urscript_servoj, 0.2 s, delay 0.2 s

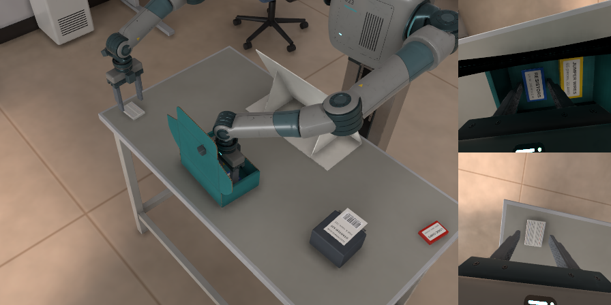R joints 84 50 -106 52 -80 70 -89, 691 -579 50, 0 0 -100, -100 0 0, 77. L joints 80 -2 -105 57 -91 72 -128, 682 -70 18, 0 0 -100, -14 -99 0, 67. Torso joints 765. Base. Camera 1396 643 1285, -48 -47 -75, -71 71 1
servoj([1.4579, 0.8753, -1.8557, 0.9041, -1.3929, 1.2299, -1.5575]) # right
rq_move(101) # right
servoj([1.4019, -0.0294, -1.8275, 0.9999, -1.5834, 1.2635, -2.2310]) # left
rq_move(121) # left
set_torso([0.765])
set_base([0.000, 0.000, 0.0000])

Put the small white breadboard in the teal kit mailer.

servoj([1.3898, 0.8370, -1.8434, 0.8314, -1.3787, 1.1876, -1.5849]) # right
rq_move(129) # right
servoj([1.5402, 0.0618, -1.7786, 1.2048, -1.5304, 1.3579, -2.1070]) # left
rq_move(115) # left
set_base([0.000, 0.000, -0.0001])
